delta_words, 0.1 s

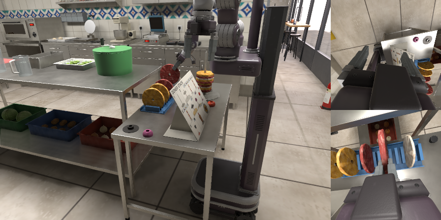R 60 400 1643, -58 79 20, 33 0 94, 15. L 122 160 832, -6 99 -9, -75 2 67, 94. Base. Camera 1328, -1 41 91, 100 3 0

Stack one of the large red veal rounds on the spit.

R right 31 up 60 near 9 tipaway 1 tipleft 5 close 14 L right 0 tipaway 0 B500500500
